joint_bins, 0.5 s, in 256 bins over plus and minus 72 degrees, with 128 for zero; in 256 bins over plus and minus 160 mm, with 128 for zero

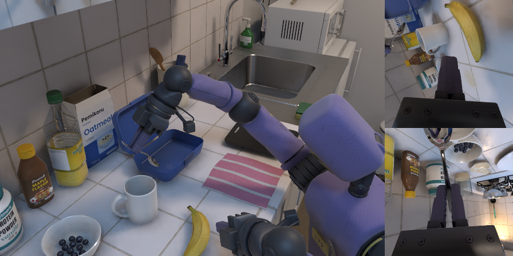R joints 147 41 -108 61 109 -82 4, 499 -234 203, 60 12 -79, -25 97 -4, 7. L joints 112 46 -72 117 108 -52 83, 362 -20 121, 25 -81 -53, 3 56 -83, 0. Torso joints 224. Camera 549 426 647, -23 -82 -52, -96 27 0

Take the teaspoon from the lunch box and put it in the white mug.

125 129 128 139 116 154 148 0 128 128 128 128 128 128 128 0 128
